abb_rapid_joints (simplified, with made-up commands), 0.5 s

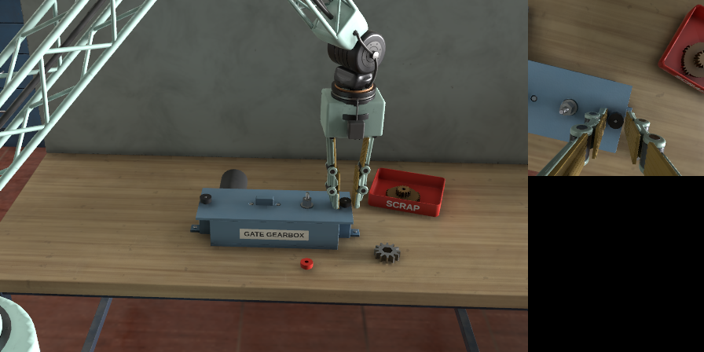R joints 51 44 94 0 42 123, 551 -652 101, 0 0 -100, 11 -99 0, 33. Torso joints 150. Base. Camera -731 -521 884, 87 3 -50, 4 -100 1
MoveAbsJ [51.3,43.9,93.6,-0.4,42.4,123.0], v10, fine, tool0;
g_MoveTo 32.7;
Set_torso [150.3];
Set_base [0.0,0.0,0.0];

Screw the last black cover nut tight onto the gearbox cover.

MoveAbsJ [51.3,43.8,93.7,-0.1,42.2,75.0], v10, fine, tool0;
Set_base [0.1,0.1,0.0];
